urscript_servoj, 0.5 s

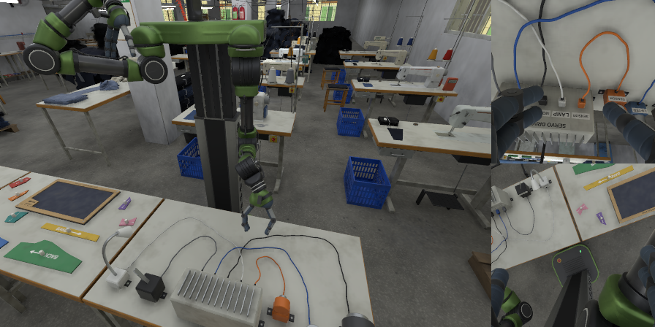R joints 47 96 141 -48 104 37, 238 -232 1529, 28 -1 -96, -32 -94 -8, 126, tips 0 -75 146, 12 74 147, -12 74 147. L joints 12 -12 122 -32 -70 -93, 497 344 962, 55 -3 -83, 6 100 0, 59, tips 0 39 146, 12 -37 147, -12 -38 147. Torso joints 701. Base. Camera 1058 434 1646, -81 -19 -56, -21 98 -2
servoj([0.8136, 1.6744, 2.4656, -0.8343, 1.8229, 0.6380]) # right
rq_move(0) # right
set_thumb([0.000, -0.075, 0.146]) # right
set_index([0.012, 0.074, 0.147]) # right
set_middle([-0.012, 0.074, 0.147]) # right
servoj([0.2092, -0.2112, 2.1254, -0.5659, -1.2302, -1.6212]) # left
rq_move(135) # left
set_thumb([0.000, 0.039, 0.146]) # left
set_index([0.012, -0.037, 0.147]) # left
set_middle([-0.012, -0.038, 0.147]) # left
set_torso([0.701])
set_base([0.000, 0.000, 0.0000])

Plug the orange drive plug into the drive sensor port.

halt
